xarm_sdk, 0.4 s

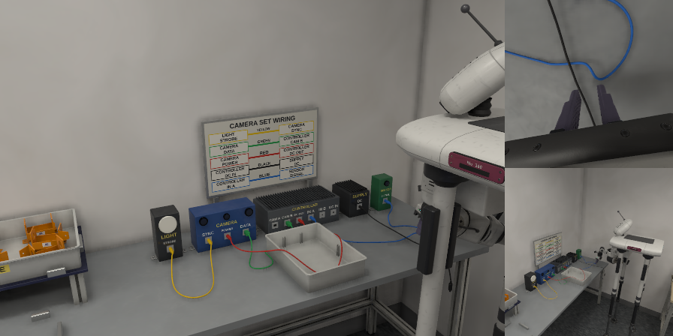R 525 -213 63, 28 3 -96, 5 -100 -1, 26. Base. Camera -620 946 838, 87 -37 -32, -40 -92 -3
arm.set_servo_cartesian([524.8, -213.2, 62.6, -179.3, -16.5, 2.9])
arm.set_gripper_position(202)
base.move(0.0, 0.0, 0.0)

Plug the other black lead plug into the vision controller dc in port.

arm.set_servo_cartesian([521.8, -202.7, 44.1, -179.3, -16.4, 5.9])
arm.set_gripper_position(155)
